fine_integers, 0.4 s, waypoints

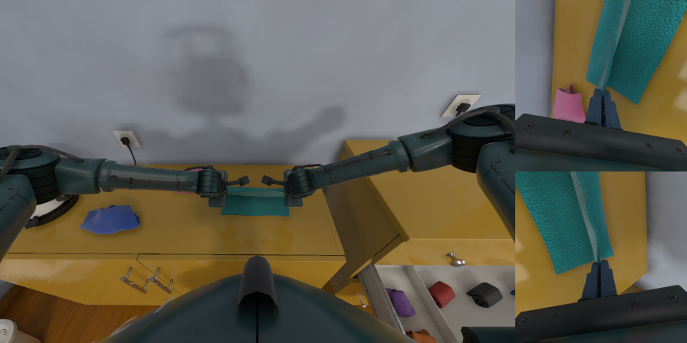R 519 -109 316, 56 0 -83, 83 0 56, 3. L 517 121 314, 55 1 -83, -83 -1 -55, 3. Base. Head 0 43. Camera 112 0 797, 73 0 -68, 0 -100 0
51875,-10907,31636,18812,18787,5795,257,51723,12111,31354,-18961,18760,-5681,274,0,0,0,-12,7516

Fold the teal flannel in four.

49699,-10900,28952,18313,18225,6361,49,49595,12187,28685,-18465,18269,-6346,35,8,4,0,1,7516
